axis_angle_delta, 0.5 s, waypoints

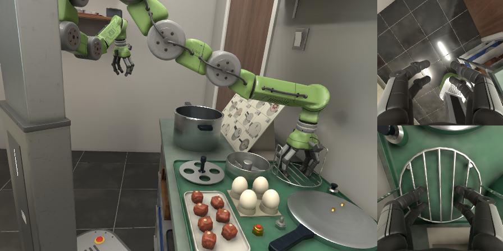R 497 -578 21, 0 0 -100, -80 61 0, 58, tips 18 -37 147, 18 37 147, -18 37 147, -18 -36 147. L 464 435 193, 19 7 -98, 33 -94 0, 40, tips 18 28 147, 18 -28 146, -18 -28 146, -18 28 146. Base. Camera -317 -807 409, 70 63 -33, 69 -71 10

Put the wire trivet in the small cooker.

right position: 0.0 0.0 -0.2; rotation: 0.00 0.47 -0.88 0.1; gripper: 3.4; thumb: 0.0 2.3 -0.5; index: 0.0 -2.9 -0.8; middle: 0.0 -3.0 -0.8; ring: 0.0 3.0 -0.8
left position: 0.0 0.0 0.0; gripper: 4.0; thumb: 0.0 0.0 0.0; index: 0.0 0.0 0.0; middle: 0.0 0.0 0.0; ring: 0.0 0.0 0.0
base: 0.0 0.0 0.0
